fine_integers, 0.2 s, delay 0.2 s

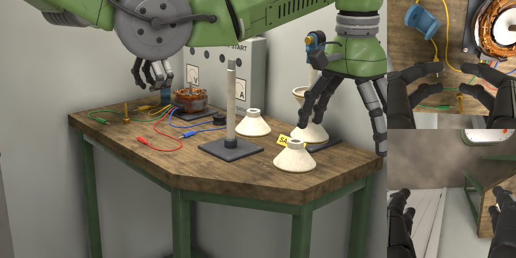R 404 -335 175, 0 0 -100, 0 100 0, 126, tips 18 -74 147, 18 74 147, -18 74 147, -18 -74 147. L 506 390 66, 0 -1 -100, 7 -100 1, 23, tips 18 20 130, 18 -19 131, -18 -20 131, -18 20 131. Base. Camera -228 -788 451, 56 76 -34, 80 -60 -1
40387,-33460,17474,-7,-31413,-15,12610,1843,-7382,14668,1842,7363,14674,-1842,7363,14674,-1842,-7363,14674,50644,39042,6610,31337,1119,-72,2317,1842,1982,13039,1842,-1935,13064,-1842,-1993,13054,-1842,1995,13052,0,0,0

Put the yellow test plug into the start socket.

40453,-33412,17461,-6,-31400,5,12610,1843,-7381,14668,1842,7362,14674,-1842,7362,14674,-1842,-7362,14674,51585,42385,2467,31399,1258,-11,2329,1842,1966,13118,1842,-1960,13076,-1842,-1944,13080,-1842,1944,13078,7,-9,0
